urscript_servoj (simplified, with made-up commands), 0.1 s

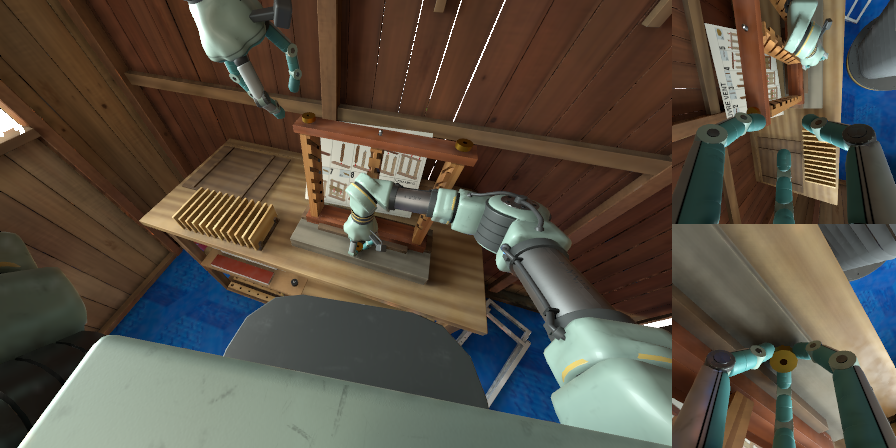R joints 72 11 -94 85 -138 98 126, 480 5 60, 0 -1 -100, -19 98 0, 25, tips 0 -21 146, 18 10 146, -18 10 146. L joints 129 47 -98 106 -96 95 -134, 487 180 494, 31 -27 -91, -93 -28 -24, 48, tips 0 32 147, 28 -16 147, -28 -16 147. Torso joints 402. Base. Camera 100 14 669, 60 10 -80, 16 -99 0
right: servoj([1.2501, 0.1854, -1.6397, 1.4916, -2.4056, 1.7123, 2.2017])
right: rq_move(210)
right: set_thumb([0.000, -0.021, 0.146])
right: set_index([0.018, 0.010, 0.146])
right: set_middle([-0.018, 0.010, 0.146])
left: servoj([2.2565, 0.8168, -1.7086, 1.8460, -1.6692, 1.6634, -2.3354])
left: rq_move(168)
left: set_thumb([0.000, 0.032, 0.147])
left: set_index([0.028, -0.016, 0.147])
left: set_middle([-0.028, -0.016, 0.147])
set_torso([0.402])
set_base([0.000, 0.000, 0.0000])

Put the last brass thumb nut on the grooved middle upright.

right: rq_move(237)
right: set_thumb([0.000, -0.010, 0.141])
right: set_index([0.003, 0.002, 0.138])
right: set_middle([-0.003, 0.001, 0.138])
